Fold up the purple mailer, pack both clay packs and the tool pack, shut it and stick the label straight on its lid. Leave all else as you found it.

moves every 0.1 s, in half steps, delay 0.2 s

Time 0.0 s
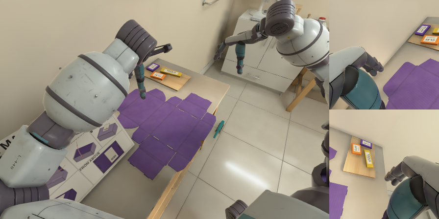C548 R581597414500600500445500583119t521486652i530630654m506630655e695599389 L475598373500600500555500416119t522514652i530370654m506370654e429586262

hold
R500494500e503490500 L500494500e503510505
R500480500e507470498 L500480500e511520512
R501464498e510452495 L500466500e517518517
R501452498502500501500e510442495 L501452498502500501500e520508520
R500444500e503444500 L501444498e520502523
R500450500e500450500 L500450500e517492520
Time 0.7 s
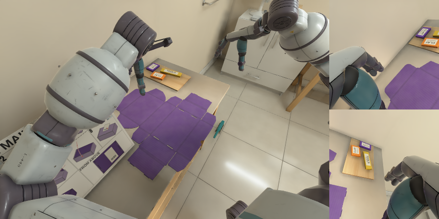C548 R581593414500600500445501583119t521486652i530630654m506630655e696593389 L475594373500600500555500416119t522514652i530370654m506370654e431588264

R500460500e503456497 L499462502e515488513
R500462500e503456497 L500464500e515486513
R500462500e503458497 L500462500e514484512
R500464500e503462497 L502464501e515486510
R500464500e504458495 L500464500e518490513
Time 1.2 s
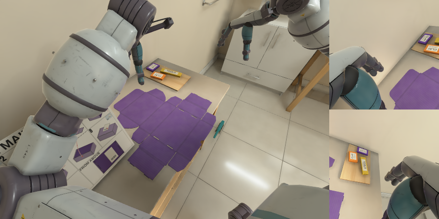C548 R581579414500600500445500583119t521486652i530630654m506630655e697580388 L475580372499600501555501416119t522514652i530370654m506370654e436586268

R502470501e505460494 L500472500e521498513
R502486501498500499500e508468491 Le522508508
R499500502e505484494 L499500502497500500500
Le507508504
L500500500500500500500
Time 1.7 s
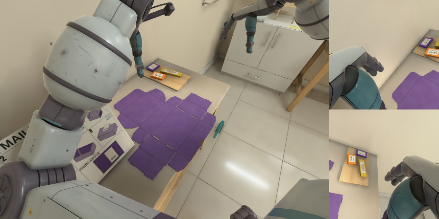C548 R581572414501600500445501583119t521486652i530630654m506630655e698570387 L475573373500600501555501416119t522514652i530370654m506370654e441585271

hold
hold
hold
L500500500 B499497501
B497494503
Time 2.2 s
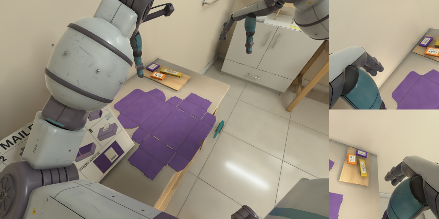C548 R581572414500600500445501583119t521486652i530630654m506630655e698569387 L475573373500600500555500416119t522514652i530370654m506370654e442586271

B496490505
B495487507
B494485508
B493482509
B491479511
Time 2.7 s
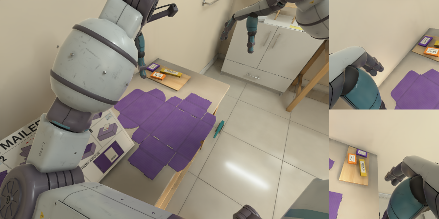C548 R583572414500600500443501582119t521486652i530630654m506630655e700569389 L478573371500600500556500417119t522514652i530370654m506370654e445586270

B490476513
B490474514
B489471514
B488469515
B487467517
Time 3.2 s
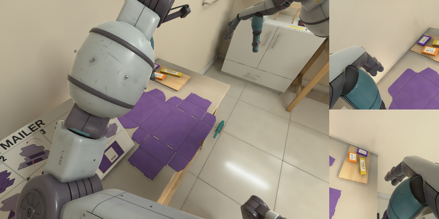C548 R588572416500600500440501580119t521486652i530630654m506630655e706569396 L486573368500600500560500420119t522514652i530370654m506370654e457586266

B486466518
B486464518
B485463519
B485462520
B485461520
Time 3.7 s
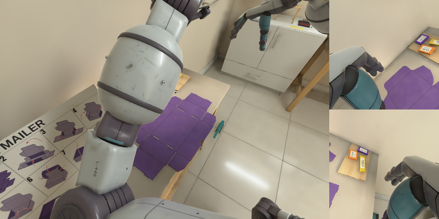C548 R595572419501600500435501576119t521486652i530630654m506630655e715569406 L496573365500600500565500424119t522514652i530370654m506370654e474586261

B485460520
B484460520
B484460521
B484461521
B485461520
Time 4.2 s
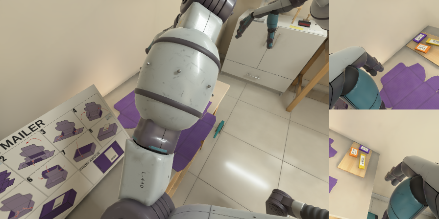C548 R605572424501600500429501571119t521486652i530630654m506630655e725569420 L510573362500600500571500429119t522514652i530370654m506370654e496586256

B485462519
B485463519
B486464519
B487465518
B487467517
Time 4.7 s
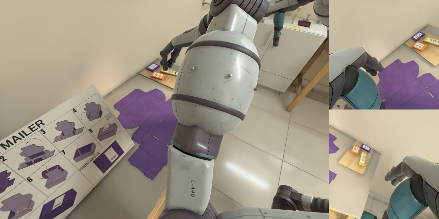C548 R613572428501600500424501566119t521486652i530630654m506630655e733569433 L522573360500600500575500434119t522514652i530370654m506370654e517586253

B488470515
B489472514
B489474513
B490476513
B492479511
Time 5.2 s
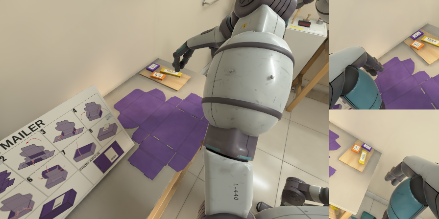C548 R620572433500600500420501560119t521486652i530630654m506630655e739569445 L534573359499600500580500439119t522514652i530370654m506370654e535586252

B493482509
B494485508
B495487507
B496490505
B497494503
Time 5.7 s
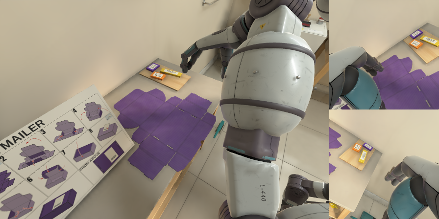C548 R624572435500600500418501557119t521486652i530630654m506630655e743569453 L541573358499600500582500442119t522514652i530370654m506370654e546586251

hold
hold
hold
hold
hold
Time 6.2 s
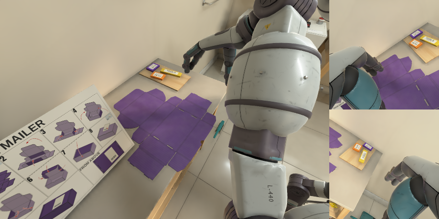C548 R625572436500600500418501557119t521486652i530630654m506630655e744569455 L542573358499600500582500443119t522514652i530370654m506370654e549586251

hold
E503500
E508500
E510500
hold
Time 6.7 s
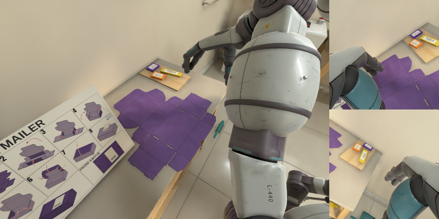C548 R625572436500600500418501557119t521486652i530630654m506630655e744569455 L542573358500600500582500443119t522514652i530370654m506370654e549586251

hold
hold
hold
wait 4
R497502497498500501500
R492504493493502503500
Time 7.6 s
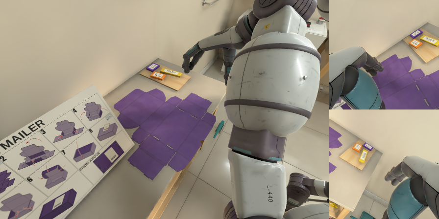C548 R625572436501600500418501557119t521486652i530630654m506630655e743569455 L542573358500600500582500443119t522514652i530370654m506370654e549586251

R485506487489502505500
R480506481483502506500e494504501
R476508476477504508500e496504500
R471508469474506510500e496508500
R465510463467506511500e493512499
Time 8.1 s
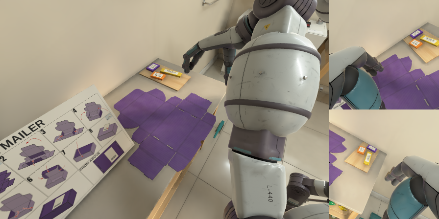C548 R621573432497599489419503558119t521486652i530630654m506630655e742570455 L542573358500600500582500443119t522514652i530370654m506370654e549586251

R462506460461508511500e488514499
R458504456457510513500e490516498
R456502452451512514500e489518496
R453496451444514512500e489518496
R451492450439518510500e485522496
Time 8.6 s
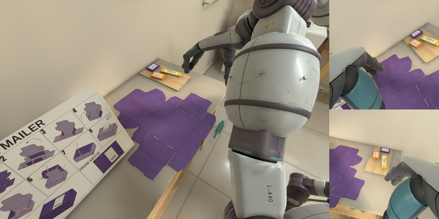C548 R611575421487591461422514561119t521486652i530630654m506630655e739574455 L542573358500600500582500443119t522514652i530370654m506370654e549586251

R449484451433520508500e485522496
R448478453427522505500e485524496
R446470459422522503500e484526494
R446466468417524501500e483528492
R444462479412526496500e485530491
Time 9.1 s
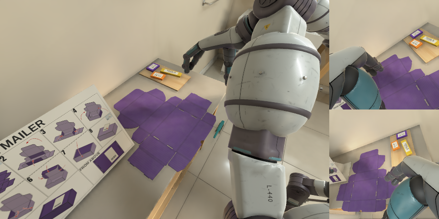C548 R597570406471554421430544556119t521486652i530630654m506630655e735579454 L542573358499600500582500443119t522514652i530370654m506370654e549586251

R441460492406528492500e482532490
R440460508402528488500e482532490
R440466523398526483500e482536489
R441472538396526479500e483536488
R440480552393526478500e483536486
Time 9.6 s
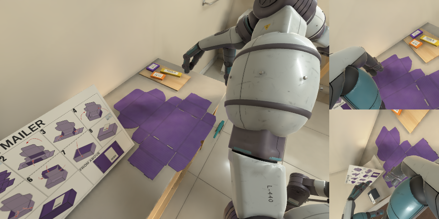C548 R581556401450485415444581518119t521486652i530630654m506630654e729587452 L542573358499600500582500443119t522514652i530370654m506370654e549586251

R440492565390524476500e480536485
R436506571385522475500e477538484
R436524576383520474500e476538482
R438542577382518473500
R439548574384518476500
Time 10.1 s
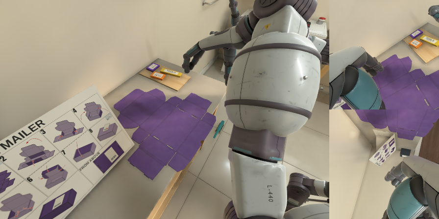C548 R563550418427437473459572444119t521486652i530630654m506630654e723597448 L542573358499600500582500443119t522514652i530370654m506370654e549586251

R441544558392518481500
R444532541404518487500
R448526530411518488500
R450536521415518488500
R456544514418518489500e453510489
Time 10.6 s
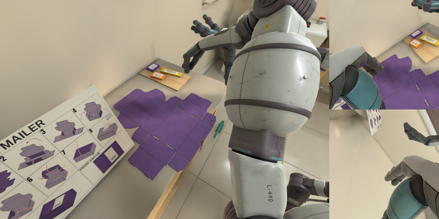C548 R546561438417463542455499411119t521486652i530630654m506630654e713605443 L542573358499600500582500443119t522514652i530370654m506370654e549586251

R460554505422518487500
R464558499423516487500e455508488
R466564489426516488500e456508485
R472564482431518488500e456506485
R478564477436518485500e458504486
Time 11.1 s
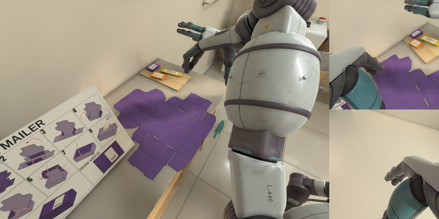C548 R533578442426521563438443446119t521486652i530630654m506630654e701608440 L542573358499600500582500443119t522514652i530370654m506370654e549586251

R482566471440518484500e461504487
R485562467445518486500e461502487
R490560463449516486500e466500487
R493556461454516486500e467500486
R499550463458516484500e468500488
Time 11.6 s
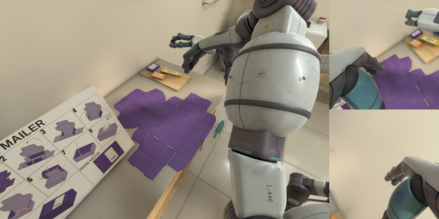C548 R529598434441564550425434494119t521486652i530630654m506630654e690609436 L542573358500600500582500443119t522514652i530370654m506370654e549586251

R500548462462516484500e471500489
R503542463467516486500e473498490
R503534468473514488500e476498491
R505530472477512488500e481498491
R506528475480510489500e483498492
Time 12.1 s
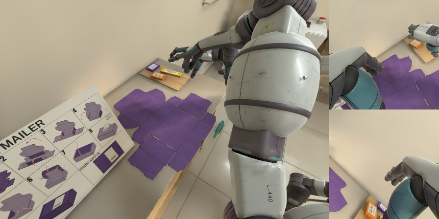C548 R529612423457585530419449528119t521486652i530630654m506630654e682610433 L542573358499600500582500443119t522514652i530370654m506370654e549586251

R506522480483508492500e486500493
R504518485488506492500e487500495
R503510488490506493500e489498496
R501506493e493498499
hold
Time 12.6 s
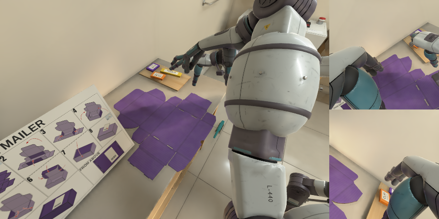C548 R531618418465592519418460541119t521486652i530630654m506630654e678610431 L542573358500600500582500443119t522514652i530370654m506370654e549586251

hold
hold
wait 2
Lt500502500i500497499m500499500
Lt500511496i500489495m500492496
Lt499520489i500480488m500487491
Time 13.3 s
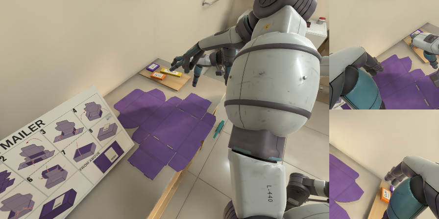C548 R531619417467593518418462543119t521486652i530630654m506630654e677610431 L542573358500600500582500443119t522514652i530370654m506370654e549586251

Lt500525483i500476482m500477483
Lt502520484i500480481m500477482
Lt503511488m500485487
Lt498505494m500493493
Lt498502497
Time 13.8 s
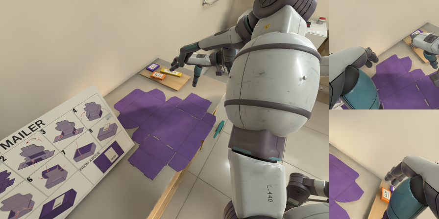C548 R531619417467593518418462543119t521486652i530630654m506630654e677610431 L542573358500600500582500443119t522540636i530346636m506347638e549586251

hold
Rt500498500i500503499m500501500
Rt500489496i500513494m500507496
Rt500480489i500522486m500515490
Rt503474482i500525480m500524483
Rt502479482i500517485m500522482
